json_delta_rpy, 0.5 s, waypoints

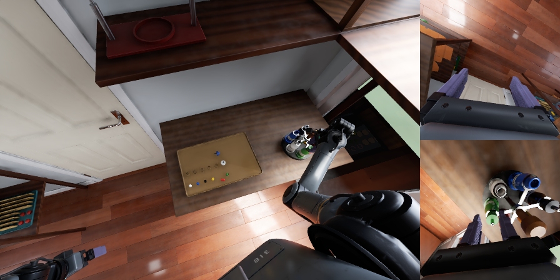R 188 -671 165, 0 0 -100, 77 -64 0, 39. L 301 437 252, 0 0 -100, 0 100 0, 94. Base. Head -31 66. Camera 211 -31 943, 35 -22 -91, -52 -85 0

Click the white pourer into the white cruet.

{"right": {"position": {"x": 48.5, "y": 99.9, "z": 18.5}, "rotation": {"roll": 0.0, "pitch": -0.2, "yaw": 11.5}, "grip": 0.49}, "left": {"position": {"x": 0.2, "y": 0.3, "z": 0.1}}, "base": {"forward": 0.0, "left": 0.1, "turn_left": 0.0}, "head": {"pan": 0.1, "tilt": 0.0}}
